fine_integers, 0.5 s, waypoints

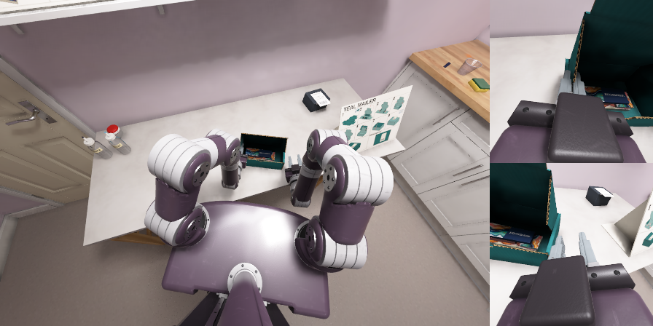R 441 -170 119, 96 4 -28, 15 -92 37, 30. L 483 99 105, 97 -4 -25, -6 -100 -4, 6. Base. Camera 6 8 846, 46 7 -88, 14 -99 0
44093,-16955,11932,23035,5129,17437,3009,48344,9875,10497,24820,-1058,19175,610,0,0,0

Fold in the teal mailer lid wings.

49123,-19362,22181,21067,14335,8857,3009,48330,9890,10430,24842,-1037,19132,0,-29,1,4
